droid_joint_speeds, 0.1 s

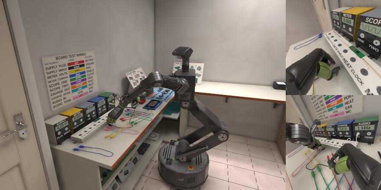R joints 76 -4 -92 94 19 -51 130, 418 297 92, -5 81 -59, 99 12 8, 2, tips 16 34 124, 16 57 125, 6 45 64, -10 43 57, -22 41 52. L joints -49 127 16 96 55 -47 140, 551 488 34, 39 -11 -91, -30 -95 -1, 10, tips 15 -29 125, 15 -65 126, 7 -43 74, -10 -40 66, -21 -39 59. Torso joints 289. Base. Camera -19 1623 665, 25 -92 -32, -97 -25 -2

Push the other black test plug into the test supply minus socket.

[0.00, 0.00, 0.00, 0.00, 0.00, 0.00, 0.00, 1.00, 0.000, 0.000, 0.000, 0.000, 0.000, 0.000, 0.000, 0.000, 0.000, 0.000, 0.000, 0.000, 0.000, 0.000, 0.000, -0.09, 0.01, 0.03, -0.02, -0.07, 0.01, 0.08, 0.89, 0.000, 0.000, 0.000, 0.000, 0.000, 0.000, 0.000, 0.000, 0.000, 0.000, 0.000, 0.000, 0.000, 0.000, 0.000, 0.000, 0.000, 0.000, 0.00]
